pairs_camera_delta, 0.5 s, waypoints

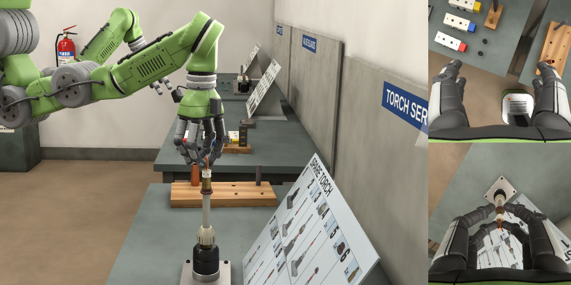R -28 34 1042, -2 96 26, 72 -17 67, 13, tips 18 -15 147, 18 15 147, -18 10 145, -18 -10 145. L -191 -201 1756, 43 82 37, 30 25 -92, 126, tips 18 74 147, 18 -74 147, -18 -74 147, -18 74 147. Base. Camera 1363, 1 -97 -26

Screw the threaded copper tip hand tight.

R: position x=+19 y=-2 z=+3 rotation rx=-0.9 ry=+60.4 rz=+15.9 grip=-1 thumb thumb_x=+0 thumb_y=+0 thumb_z=+0 index index_x=+0 index_y=+0 index_z=+0 middle middle_x=+0 middle_y=-16 middle_z=-8 ring ring_x=+0 ring_y=+16 ring_z=-8 | L: position x=+0 y=+0 z=+0 rotation rx=+0.0 ry=+0.0 rz=-0.1 index index_x=+0 index_y=+0 index_z=+0 ring ring_x=+0 ring_y=+0 ring_z=+0
